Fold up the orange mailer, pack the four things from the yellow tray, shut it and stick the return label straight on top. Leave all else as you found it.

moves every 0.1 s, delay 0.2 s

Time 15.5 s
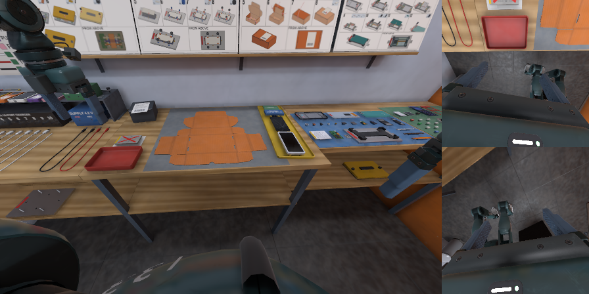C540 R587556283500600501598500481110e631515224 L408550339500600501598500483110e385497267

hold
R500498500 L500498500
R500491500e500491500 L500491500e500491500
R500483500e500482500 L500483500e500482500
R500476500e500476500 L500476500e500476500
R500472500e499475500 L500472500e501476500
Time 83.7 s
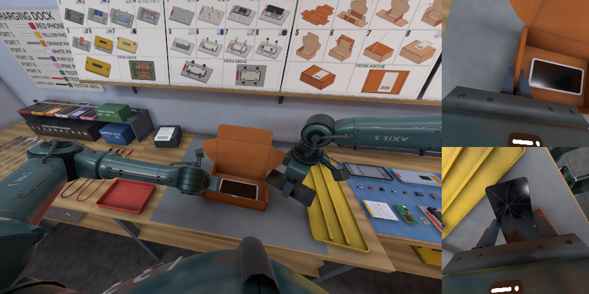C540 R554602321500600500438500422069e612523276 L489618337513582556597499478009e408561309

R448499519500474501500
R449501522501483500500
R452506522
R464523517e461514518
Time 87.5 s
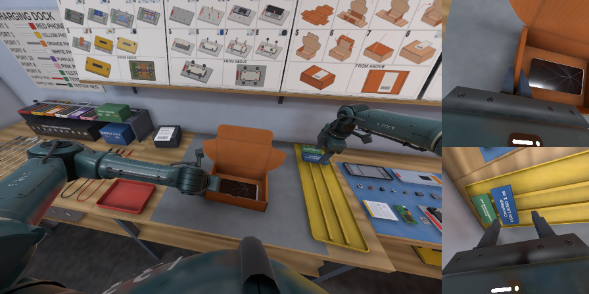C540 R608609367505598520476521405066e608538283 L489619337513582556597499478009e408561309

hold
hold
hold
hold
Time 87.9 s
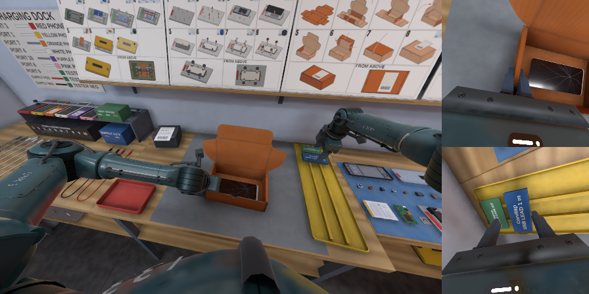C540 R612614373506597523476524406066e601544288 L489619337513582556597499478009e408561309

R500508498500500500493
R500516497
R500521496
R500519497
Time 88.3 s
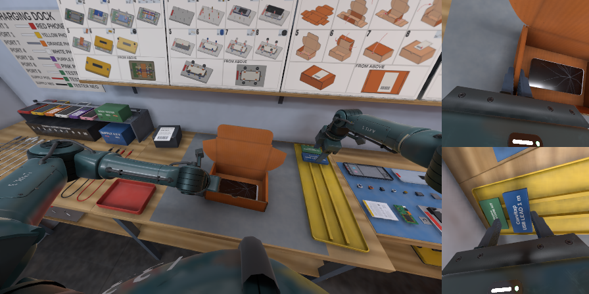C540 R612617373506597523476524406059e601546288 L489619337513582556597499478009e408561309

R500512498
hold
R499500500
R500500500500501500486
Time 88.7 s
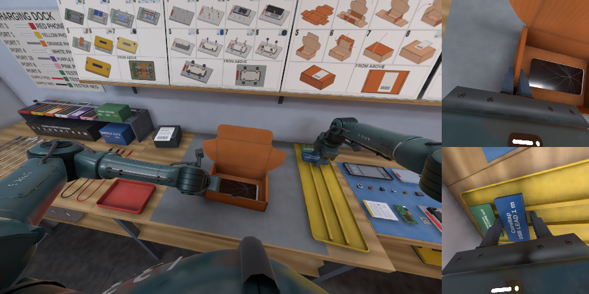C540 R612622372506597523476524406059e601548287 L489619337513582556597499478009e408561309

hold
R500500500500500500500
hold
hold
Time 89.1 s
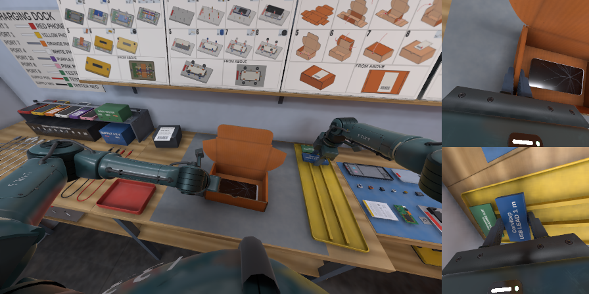C540 R612622372506597523475524406050e601548288 L489619337513582556597499478009e408561309

R500500500500500500495
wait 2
R496477494
R492457487
R484460474499500500500
R475479461497500501500
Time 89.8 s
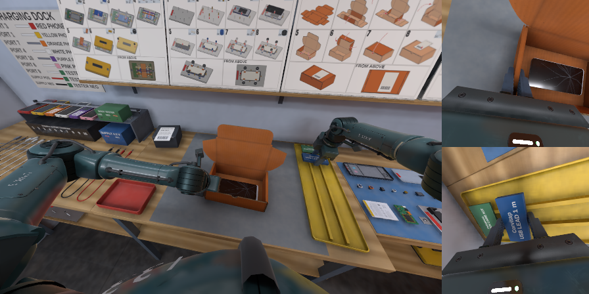C540 R611619371506597523475524406050e603546286 L489618337513582556597499477009e408561308

R469489453497500501500e526476472
R467491449497500501500
R465492446497499501500
R465493446497499501500
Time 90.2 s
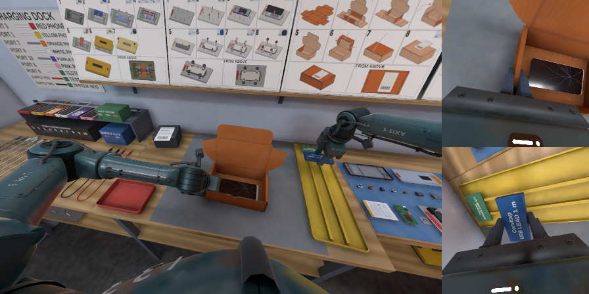C540 R602608358506597522475523406050e615534275 L489619337513582556597499478009e408561309

R463493447497500501500
R461493450496500501500
R454494461e497489501
R447495475497500501500
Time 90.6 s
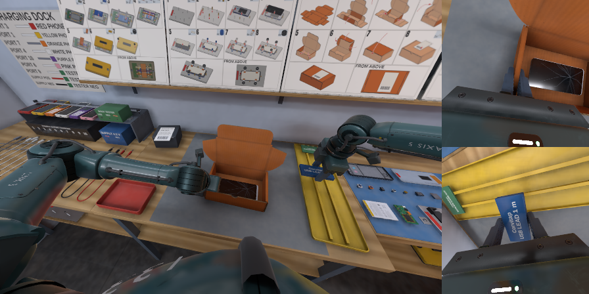C540 R585604333505598518476519405050e623528264 L489619337513582556597499478009e408561309

R440496486497500501500
R438496492497500501500
R439496499497499501500
R439497505e458495538
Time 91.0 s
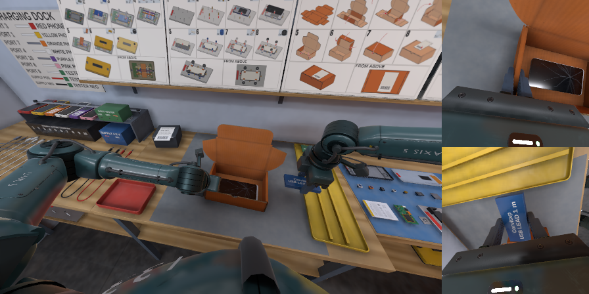C540 R565602324504599515476515404050e618525270 L489618337513582556597499478009e408561309

R440498513498500500500e453497537
R443499521e449500534
R450511523500500501500
R459527521
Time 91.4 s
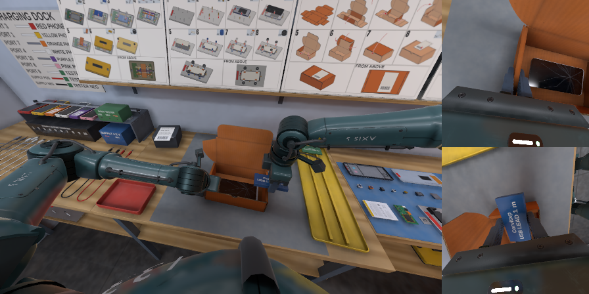C540 R537601327504599511476512404050e595523290 L489619337513582556597499478009e408561309

R475541513
R490547506
R499539501
R502524500501500500510
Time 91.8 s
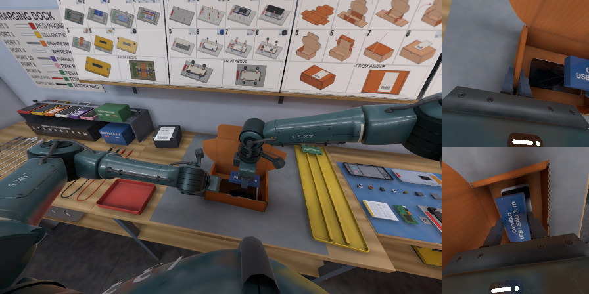C540 R522610334503599511476511404050e584530296 L489618337513582556597499478009e408561309

R501510500501500500509
hold
hold
hold
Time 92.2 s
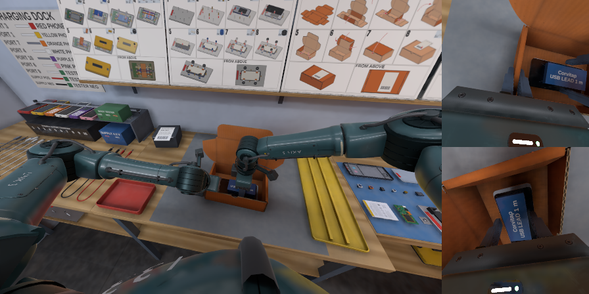C540 R522622334503599512476512404059e582536297 L489618337513582556597499478009e408561309

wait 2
R501475500
R504450499
R517445492
R534462482
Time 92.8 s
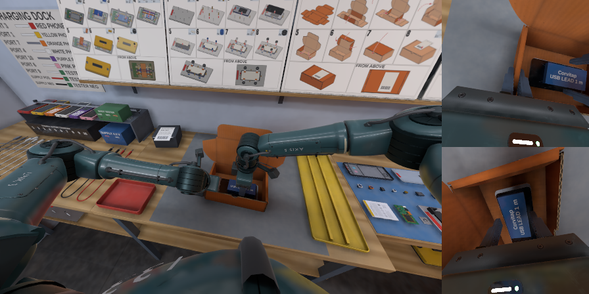C540 R523612334503599512476512404059e584531296 L489618337513582556597499478009e408561309

R549479477e546481472
R557492477499500500540
R562499484499500500540
R565502494500503501540
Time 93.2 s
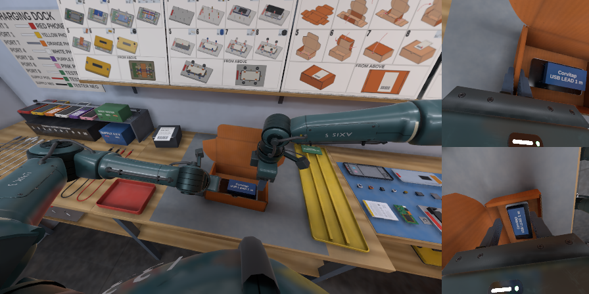C540 R537601327503599512476513404059e597524289 L489618337513582556597499478009e408561309

R564503503504513503536
R562504509507523506500e537508457
R559504519509528508500e529509462
R556504530510529509500e520511472
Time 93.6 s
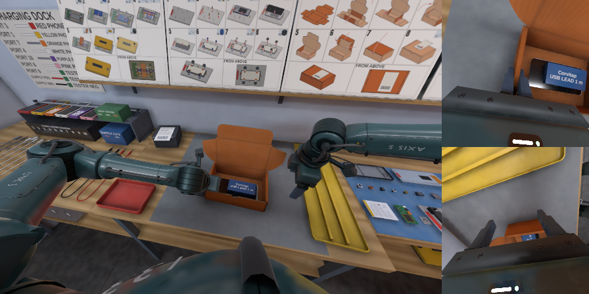C540 R567602325500599517460516410097e620526268 L489618337513582556597499478009e408561309

R547505542509529508500e508510490
R539505553510530508500e497508507
R533505558510529508500
R533504560510529508500
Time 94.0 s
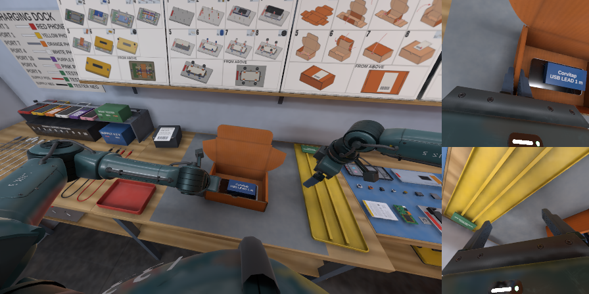C540 R586604339498596529428519433106e625530261 L489619337513582556597499478009e408561309

R532504560510529508500
R531504560510529508500
R532504560510529508500
R532506559511529508500
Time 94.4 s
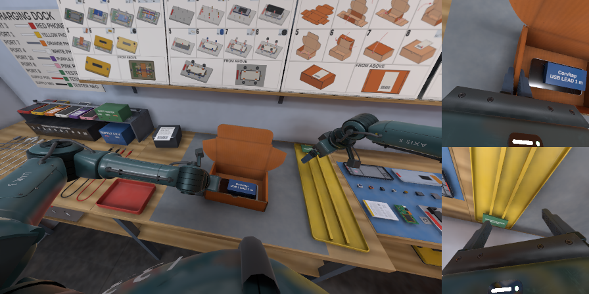C540 R600606363502591542405515472106e620534269 L489618337513582556597499478009e408561309

R527512551510528508500
R521519542509525507500
R514517529507518505500
R505509513504509502500
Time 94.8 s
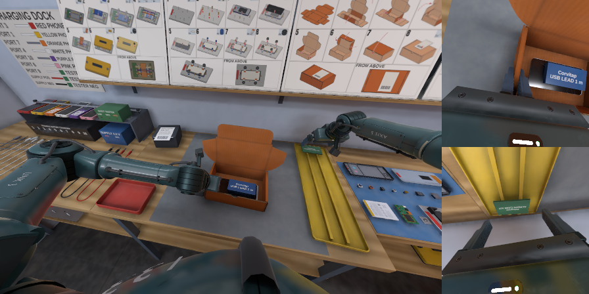C540 R613610385510585551401504513106e608543282 L489618337513582556597499478009e408561309

hold
R498500501
hold
R499500501500500500493
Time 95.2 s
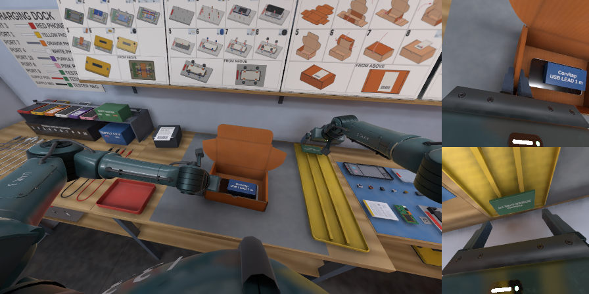C540 R616613390514583554403500525106e600549288 L489618337513582556597499478009e408561309

R500505499
R499513497
R499519495
R499520495
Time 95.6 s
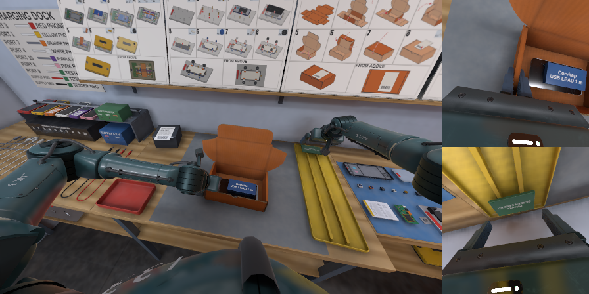C540 R616615390514583554403500525106e600550288 L489618337513582556597499478009e408561309

R499515496
R499507498
hold
R500500500500500500486
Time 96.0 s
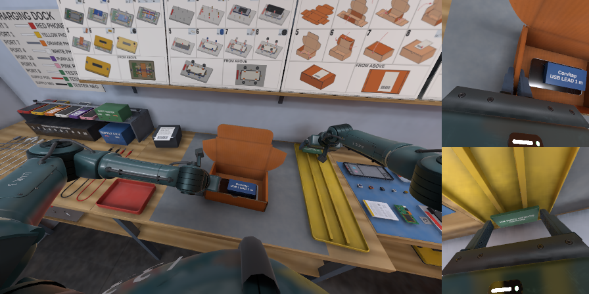C540 R615621388514583554403500525099e600552287 L489618337513582556597499478009e408561309

hold
hold
hold
hold
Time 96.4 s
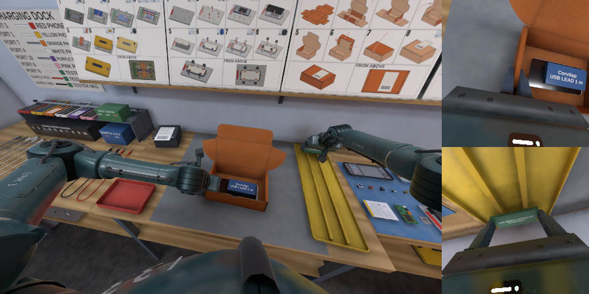C540 R616621388514583554403500525089e600552287 L489618337513582556597499478009e408561309

R500500500500500500495
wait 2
R496477493
R491456485e530460482
R485460471e534457475 Le499499500
R478481460
R473492452
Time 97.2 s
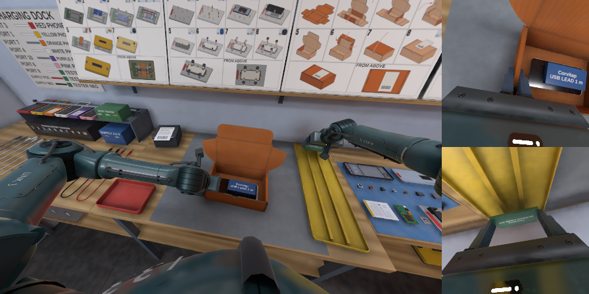C540 R614612386515583554403501525089e606545284 L489618337513582556597499478009e408561309

R469493447
R467493442
R467493441499499501500e520488469
R467493442
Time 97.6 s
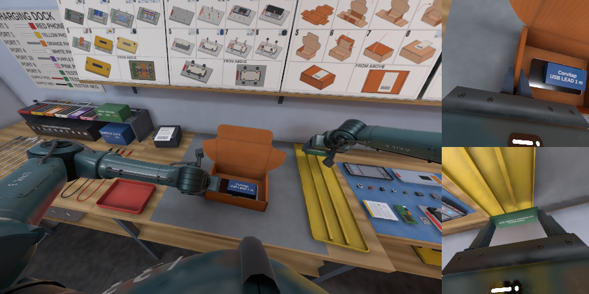C540 R601606364515582555403501525089e621533268 L489618337513582556597499478009e408561309

R466493443
R463493447
R457493453e500497498
R449495464e489494518
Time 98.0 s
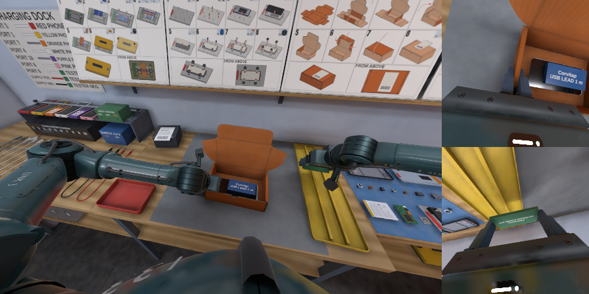C540 R589603343514583554403500524089e626531259 L489618337513582556597499478009e408561309

R441496478e477494537
R437497489e467495548
R435497493499499499500e458497552
R436497500e451499550
